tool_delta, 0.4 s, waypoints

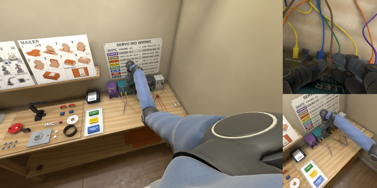R -93 835 909, 0 100 0, -93 0 -38, 9, tips 0 -19 177, 15 14 178, -15 12 178. Base. Head -34 45. Camera 944, 0 71 70, 100 0 0

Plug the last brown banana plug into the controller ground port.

R508501504500500507503t500500500i500502500m500502500 B500500500 E501500
